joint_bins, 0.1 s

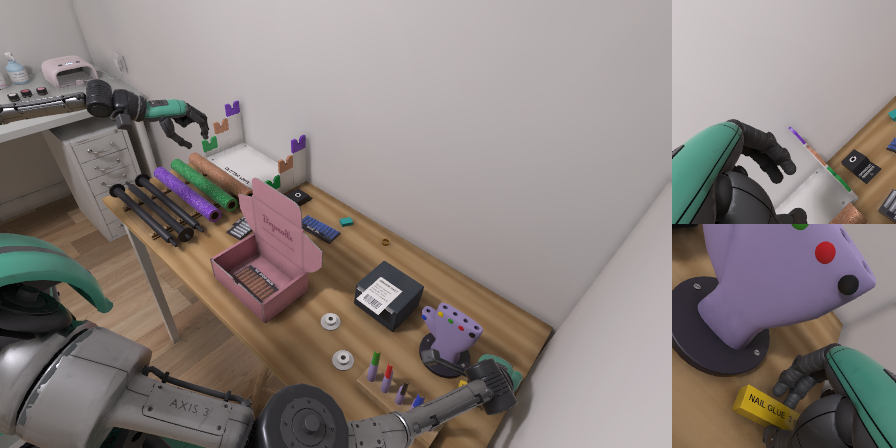R joints 47 62 -54 41 100 -35 -42, 519 -641 16, 1 -14 -99, 100 2 1, 24, tips 15 30 125, 24 73 126, 6 66 126, -10 40 66, -21 39 60. L joints 61 67 -57 111 56 -37 26, 578 206 262, 39 -18 -90, -82 38 -43, 31, tips 15 -23 124, 24 -70 125, 6 -70 125, -10 -40 66, -22 -39 60. Torso joints 304. Base. Camera 38 -571 761, 64 40 -66, 57 -82 5

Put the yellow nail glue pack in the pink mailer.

128 128 128 128 128 128 128 63 128 128 128 128 127 128 128 128 128 128 128 128 128 128 128 128 128 128 128 128 128 128 83 128 128 128 128 128 128 128 128 128 128 128 128 128 128 128 128 128 128 128
